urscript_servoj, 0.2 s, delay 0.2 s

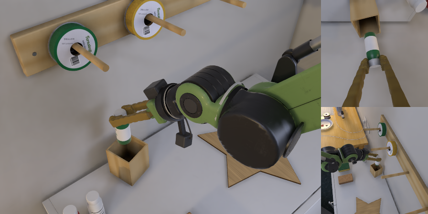R joints -56 23 142 6 40 -8, 468 650 207, 37 67 -64, -87 49 1, 25. Torso joints 255. Camera -30 502 732, 71 9 -70, 11 -99 -1
servoj([-0.9722, 0.4061, 2.4849, 0.1052, 0.6939, -0.1435])
rq_move(189)
set_torso([0.255])

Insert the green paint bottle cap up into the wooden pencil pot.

servoj([-0.9673, 0.4198, 2.4923, 0.1141, 0.6930, -0.1708])
rq_move(215)
